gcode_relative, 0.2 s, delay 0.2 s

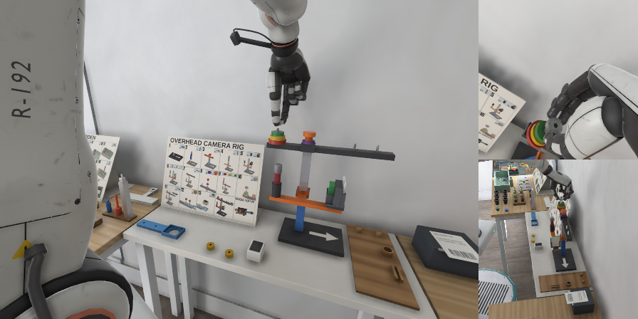R 657 127 398, 1 0 -100, 95 32 1, 22, tips 21 43 176, 34 86 178, 9 87 178, -15 61 80, -31 59 72. Camera 74 -211 481, 72 62 -31, 65 -76 1

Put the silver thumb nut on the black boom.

G91 G1 X0.2 Y-0.5 Z-3.2 A0.0 B0.0 C0.0 S7.6
